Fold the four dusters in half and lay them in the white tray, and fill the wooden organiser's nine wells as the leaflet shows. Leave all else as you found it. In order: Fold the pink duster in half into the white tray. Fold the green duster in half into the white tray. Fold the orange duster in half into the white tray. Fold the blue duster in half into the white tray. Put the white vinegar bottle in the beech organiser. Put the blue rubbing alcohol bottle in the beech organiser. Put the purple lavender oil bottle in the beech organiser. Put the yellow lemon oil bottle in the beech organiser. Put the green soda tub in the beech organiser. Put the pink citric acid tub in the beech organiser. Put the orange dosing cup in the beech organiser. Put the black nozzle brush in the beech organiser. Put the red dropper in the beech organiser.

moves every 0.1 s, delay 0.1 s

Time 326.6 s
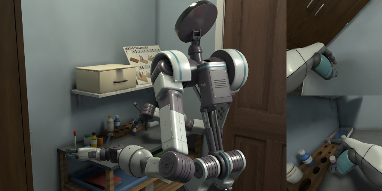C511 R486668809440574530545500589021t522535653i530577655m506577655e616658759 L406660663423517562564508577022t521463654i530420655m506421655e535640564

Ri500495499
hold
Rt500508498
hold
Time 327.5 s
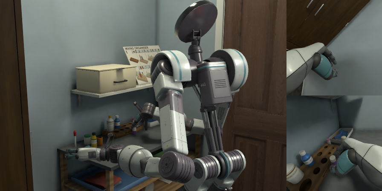C511 R486667809440574530545500589020t522536653i530577655m506576654e616658759 L406660663423517562564508577022t521463654i530420655m506421655e535640564

R497487503500502500500
R495488507500504500500
R494488509500505500500e484496505
R494489510500505500500e484495506
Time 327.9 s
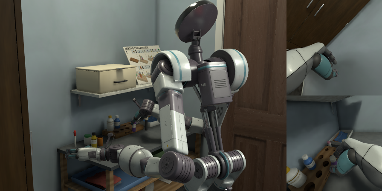C511 R485661811441574532548500588020t522536653i530577655m506576654e612657760 L406660663423517562564508577022t521463654i530420655m506421655e535640564

R493492517500506500500e483494506
R492496524500507500500e481493505
R491498528500507500500e480492506
R491498528500507500500e480492507
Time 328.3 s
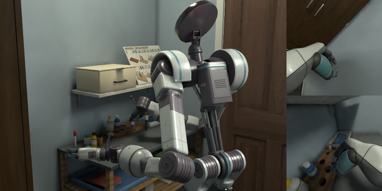C511 R482658818444574537555500584020t522536653i530577655m506576654e605655762 L406660663423517562564508577022t521463654i530420655m506421655e535640564

R491498528500507500500t500510498i500494498m500496499
R492497528500507500500t500511498i499493498
R494499526500506500500t501512497m501495498
R497501524500506500500
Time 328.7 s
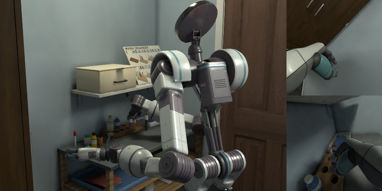C511 R479657830448574542563500578020t522536653i530577655m505576655e596651765 L406660663423517562564508577022t521463654i530420655m506421655e535640564

R498501522501506500500e489492507
R498500522501506500500e489491508
R498500523500505500500e489491507
R498501523500505500500e488491505
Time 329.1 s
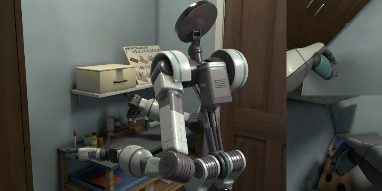C511 R478658841452574547570500572020t522537653i529577655m506576655e590648767 L406660663423517562564508577022t521463654i530420655m506421655e535640564

R498500522500505500500e487491505
R498501520500505500500e488492505
R499501513
hold
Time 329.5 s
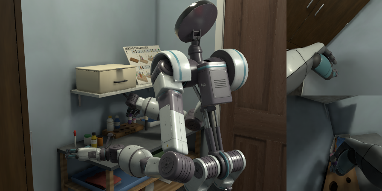C511 R477658850456575550575500567020t522537653i529577655m506576655e585644769 L406660663423517562564508577022t521463654i530420655m506421655e535640564

hold
hold
R500500500
R500500503500500499500
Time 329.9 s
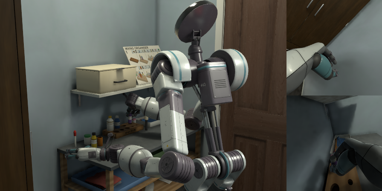C511 R477658851456574550575500566020t522537653i529577655m506576655e585644770 L406660663423517562564508577022t521463654i530420655m506421655e535640564

R501500505499501498500
R501501503
R500502501
R500502500
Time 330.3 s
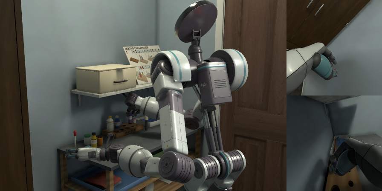C511 R477658853458576550576499565020t522537653i529577655m506576655e584643770 L406660663423517562564508577022t521463654i530420655m506421655e535640564

R500501500
R500502500
R500503500
R500502500
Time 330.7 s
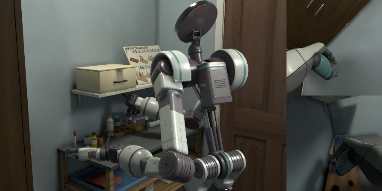C511 R477659853458576550576499565020t522537653i529577655m506576655e584643770 L406660663423517562564508577022t521463654i530420655m506421655e535640564

R500502500
hold
R500502500
hold
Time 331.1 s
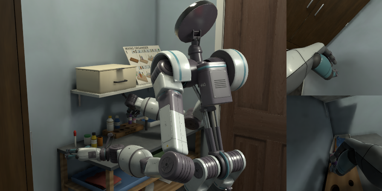C511 R477660853458576550576499565020t522537653i529577655m506576655e584643770 L406660663423517562564508577022t521463654i530420655m506421655e535640564

R500502500
R500502500
R500502499
R500502499
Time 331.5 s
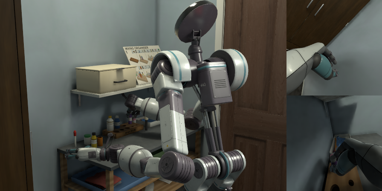C511 R477661853458576550576499565020t522537653i529577655m506576655e584644770 L406660663423517562564508577022t521463654i530420655m506421655e535640564

R500503500
R500505500
R500505500
R500505500
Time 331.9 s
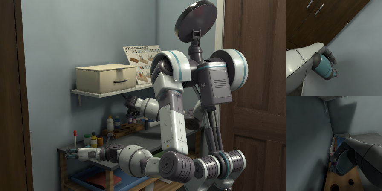C511 R477662853458576550576499565020t522537653i529577655m506576655e584644769 L406660663423517562564508577022t521463654i530420655m506421655e535640564

R500505500
R500505500
R500505500
R500504500
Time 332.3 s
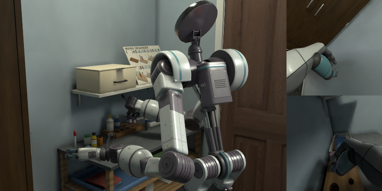C511 R477665853458576550576499565020t522537653i529577655m506576655e584645768 L406660663423517562564508577022t521463654i530420655m506421655e535640564

R500503500
R500503500
R500503500
R500503500
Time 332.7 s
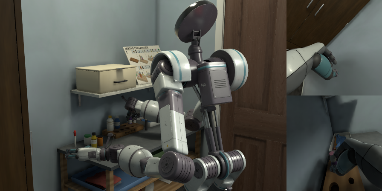C511 R477666853458576550576499565020t522537653i529577655m506576655e584645768 L406660663423517562564508577022t521463654i530420655m506421655e535640564

hold
R500502500t500511497i500492498m500496499
R500503500
R500500500
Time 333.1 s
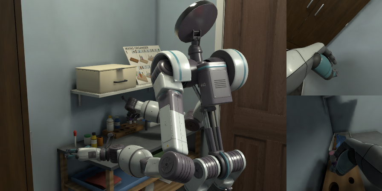C511 R477667853458575550576499565020t522537653i529577655m506576655e584645768 L406660663423517562564508577022t521463654i530420655m506421655e535640564

hold
hold
hold
hold
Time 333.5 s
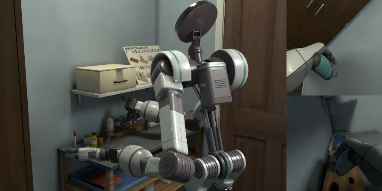C511 R477667853458576550576499565020t522536653i530577655m506576655e584645768 L406660663423517562564508577022t521463654i530420655m506421655e535640564

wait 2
Rt500505499i500497499m500498499
Rt500499500i500501500m500501500
hold
Rm500501500
Rt500499500i500501500m500501500
Ri500502500m500502500
Rt500495500i500506500m500506500
Rt500492500i500509500m500510500
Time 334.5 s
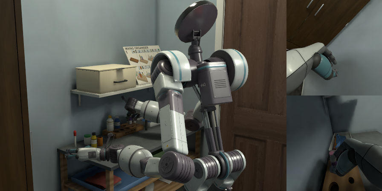C511 R477667853458576550576499565024t522534653i530579655m506579655e584645768 L406660663423517562564508577022t521463654i530420655m506421655e535640564

Rt500490500i500511500m500511500
Rt500494500
Rt500498500
Ri500501500
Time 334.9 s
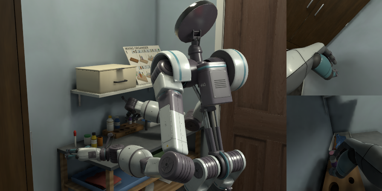C511 R477667853458576550576499565046t521525653i530590655m506590655e584645768 L406660663423517562564508577022t521463654i530420655m506421655e535640564

hold
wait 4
R503495497501499500500
R506490494501499501500
R508488492501500502500
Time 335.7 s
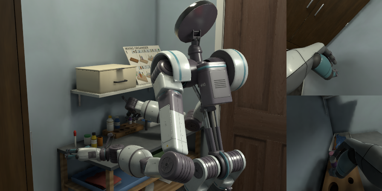C511 R478665852457575550575499566046t521525653i530591655m506591655e585645768 L405660663423517562564508577022t521463654i530420655m506421655e535640564

R507488491502500502500
R506490488502499502500
R505491485
R504491483500499501500
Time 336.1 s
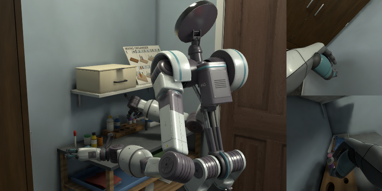C511 R480660847454573551575500567046t521525653i530591655m506591655e589648767 L406660663423517562564508577022t521463654i530420655m506421655e535640564

R502491481501499501500e507504498
R497494476501497501500
R491498471501494500500
R488500468501493500500
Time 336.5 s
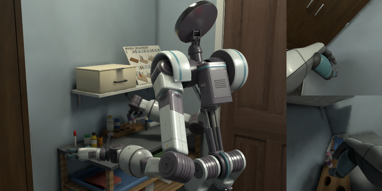C511 R480657838452571551572500569046t521525653i530591655m506591655e592650765 L406660663423517562564508577022t521463654i530420655m506421655e535640564

R488501467501492501500
R489501467501489502500e513507494
R491501467501485502500
R493501467501483502500
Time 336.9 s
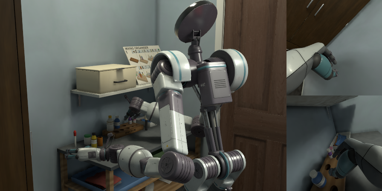C511 R475657824444570545562500579046t521525653i530591655m506591655e595654761 L405660663423517562564508577022t521463654i530420655m506421655e535640564

R493502467501483502500
R492502467501483502500e522504500
R491502468501483502500e521502502
R491501472500484502500e519501504
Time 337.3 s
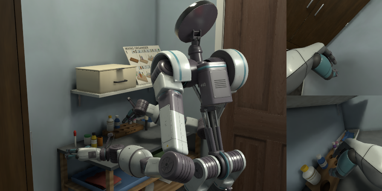C511 R471658809433568531541499591046t521525653i530591655m506591655e604656760 L406660663423517562564508577022t521463654i530420655m506421655e535640564

R490501474500484502500e517500504
R490501477500484502500e516499505
R490501477500484502500e514497506
R490502477499484502500e513497507
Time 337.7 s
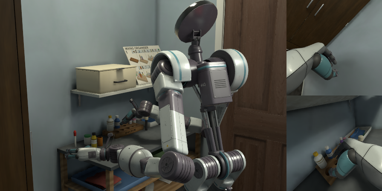C511 R467658797426566515519500598046t521525653i530591655m506591655e611656761 L406660663423517562564508577022t521463654i530420655m506421655e535640564

R489501478499484502500e512496508
R489502478500485502500e511495509
R489501478500485503500e510494510
R489501478500484502500e508493511
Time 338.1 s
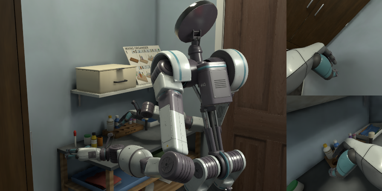C511 R462659786423564498497500600046t521525653i530591655m506591655e615655764 L406660663423517562564508577022t521463654i530420655m506421655e535640564

R488501478500484502500e506492512
R487501480499485502500e503490513
R486501482499485502500e499489515
R485500483499485501500e496488516
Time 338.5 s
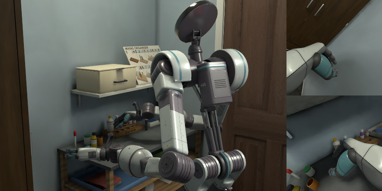C511 R457659776424561481475500597046t521525653i530591655m506591655e617652769 L406660663423517562564508577022t521463654i530420655m506421655e535640564

R485501483499486501500e494487517
R484500483499486501500
R484501484499485501500
R484501484499485501500
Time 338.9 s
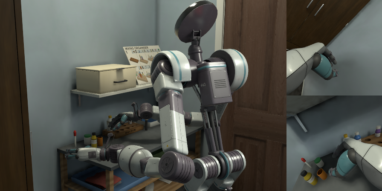C511 R451659768428560465456500590046t521525653i530591655m506591655e615647775 L406660663423517562564508577022t521463654i530420655m506421655e535640564

R483500483499486501500
R479501481499486501500e481480518
R475501478499486501500e475478518
R473501477499487501500e470477516
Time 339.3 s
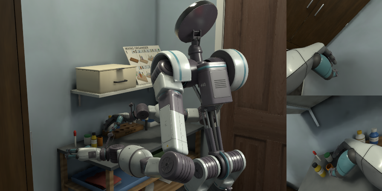C511 R443660759436559450438500579046t521525653i530591655m506591655e609640782 L406660663423517562564508577022t521463654i530420655m506421655e535640564

R474502478500488501500
R483501487500492500500
R494500496
hold
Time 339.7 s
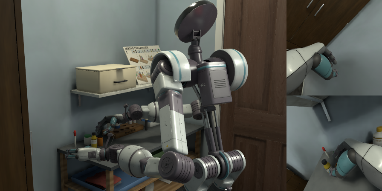C511 R435660751444558441428500569046t521525653i530591655m506591655e598632787 L405660663423517562564508577022t521463654i530420655m506421655e535640564

hold
hold
hold
R499500500
R499500500
